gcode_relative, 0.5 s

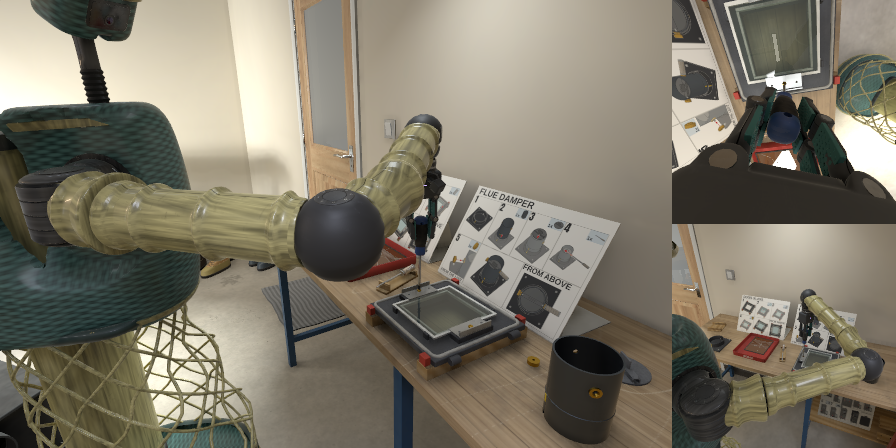R 759 -29 236, 0 1 -100, -100 6 0, 31. Base. Camera 518 -896 568, 3 94 -33, 100 -6 -6

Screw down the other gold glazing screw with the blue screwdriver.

G91 G1 X-0.1 Y0.0 Z9.9 A0.0 B0.1 C27.4 S21.8
